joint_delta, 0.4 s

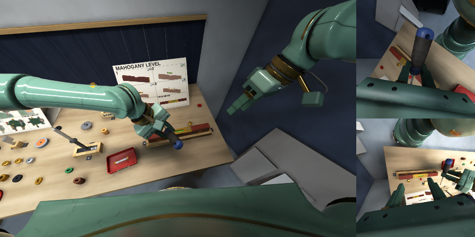R joints 114 68 -99 132 137 -88 63, 332 -204 352, 1 35 -94, -43 85 31, 60. L joints 91 37 -104 127 94 -57 -41, 330 18 229, 0 -51 -86, -54 73 -43, 26. Torso joints 442. Base. Head -4 54. Camera 108 -5 629, 58 -4 -81, -6 -100 0

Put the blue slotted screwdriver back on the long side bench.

R560601458527544240545500 L510428460506477410247474 E500500
